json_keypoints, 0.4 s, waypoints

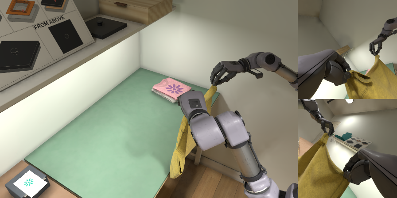R 501 -209 336, 43 48 -76, 51 57 65, 0, tips 14 46 122, 21 56 125, 5 56 125, -11 50 122, -29 52 110. L 500 89 410, 38 -53 -75, -43 62 -66, 0, tips 15 -48 121, 22 -60 125, 5 -59 125, -11 -54 122, -30 -55 109. Base. Camera 295 718 938, 41 -68 -61, -85 -52 1
{"right": {"points": [449.6, -267.1, 427.5, 496.1, -214.6, 329.6, 506.3, -203.2, 342.6], "thumb": [14.5, 45.7, 121.9], "index": [21.2, 56.3, 125.3], "middle": [5.0, 56.0, 125.0], "ring": [-11.0, 50.2, 121.7], "little": [-29.1, 52.1, 109.6]}, "left": {"points": [454.0, 153.0, 500.1, 495.7, 95.1, 403.1, 504.4, 82.8, 416.3], "thumb": [14.9, -47.5, 120.9], "index": [21.6, -59.9, 125.4], "middle": [5.0, -58.5, 124.6], "ring": [-11.4, -54.1, 121.6], "little": [-29.8, -55.2, 109.3]}, "base": [0.0, 0.0, 0.000]}

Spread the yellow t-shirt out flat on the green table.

{"right": {"points": [465.8, -265.4, 407.3, 511.6, -215.1, 307.9, 522.1, -203.7, 320.6], "thumb": [18.7, 66.9, 110.9], "index": [20.3, 40.6, 118.9], "middle": [5.0, 48.4, 121.4], "ring": [-11.2, 50.8, 121.7], "little": [-29.3, 52.0, 109.6]}, "left": {"points": [471.6, 149.7, 481.9, 512.7, 95.4, 382.6, 522.0, 83.0, 395.2], "thumb": [18.1, -65.1, 111.7], "index": [20.6, -43.3, 118.8], "middle": [5.0, -52.9, 122.0], "ring": [-11.5, -54.9, 121.6], "little": [-30.1, -55.6, 109.3]}, "base": [0.2, 0.0, 0.000]}
